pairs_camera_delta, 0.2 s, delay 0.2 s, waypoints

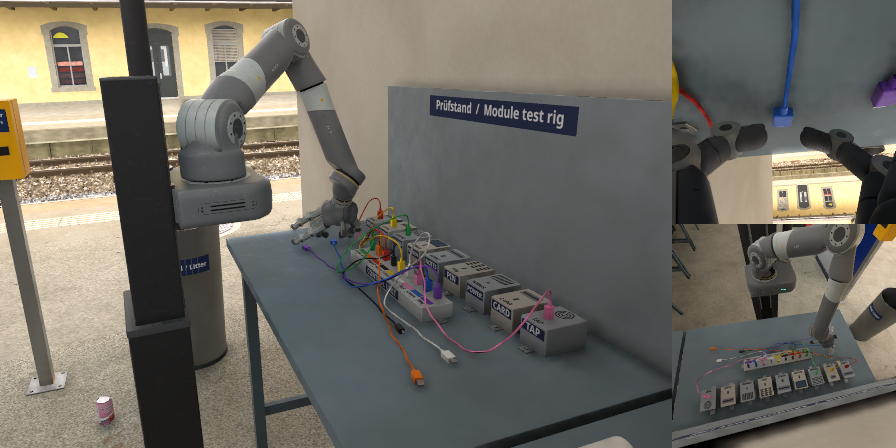R -9 39 1733, -14 61 78, -98 -1 -18, 31, tips 0 -28 158, 30 125 157, 0 26 160, -30 124 157. Base. Camera 554, -3 -96 -28

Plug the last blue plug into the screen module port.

position x=-1 y=+21 z=+7 rotation rx=+0.0 ry=-0.1 rz=-0.2 grip=+1 thumb thumb_x=+0 thumb_y=+0 thumb_z=+0 index index_x=+0 index_y=+1 index_z=-1 middle middle_x=+0 middle_y=+0 middle_z=+0 ring ring_x=+0 ring_y=-1 ring_z=+1 | base forward=+1 left=+0 turn_left=+0.0
